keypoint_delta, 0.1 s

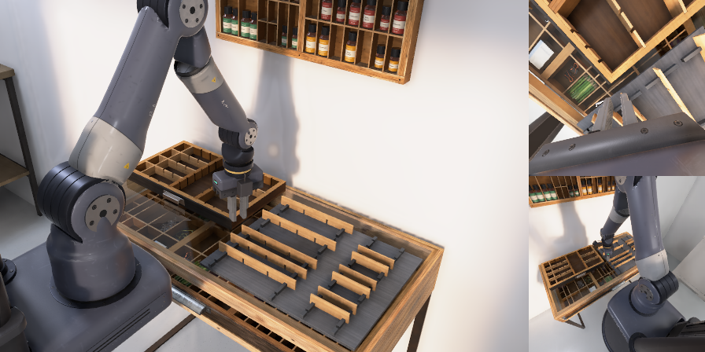R -46 717 1024, 0 100 0, 87 0 49, 17. Base. Camera 780, 1 51 86, 100 -3 0

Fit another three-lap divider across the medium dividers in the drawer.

R532500458505499494498499503 B500500500
